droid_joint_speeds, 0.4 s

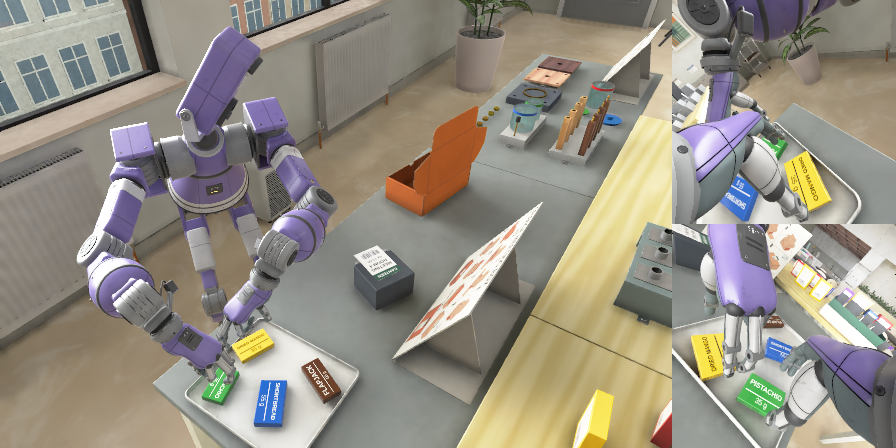R joints 113 25 -52 56 76 -74 -26, 718 -140 74, 0 0 -100, 67 74 0, 62, tips 15 8 124, 23 85 126, 6 85 125, -10 40 66. L joints 111 9 -51 63 75 -80 -31, 641 -45 76, 0 1 -100, -27 96 1, 96, tips 15 9 124, 24 -103 125, 6 -103 125, -10 -40 66. Torso joints 228. Base. Camera 1363 -93 925, -73 28 -62, 39 92 -3

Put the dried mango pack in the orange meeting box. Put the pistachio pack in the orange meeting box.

[-0.12, -0.02, -0.01, 0.00, -0.03, 0.09, -0.08, 0.36, 0.000, 0.000, 0.000, 0.000, 0.000, 0.000, 0.000, 0.000, 0.000, 0.000, 0.000, 0.000, -0.13, 0.01, 0.00, -0.04, 0.02, 0.06, -0.21, 0.00, 0.000, 0.000, 0.000, 0.000, 0.000, 0.000, 0.000, 0.000, 0.000, 0.000, 0.000, 0.000, 0.000, 0.000, 0.000, 0.000]
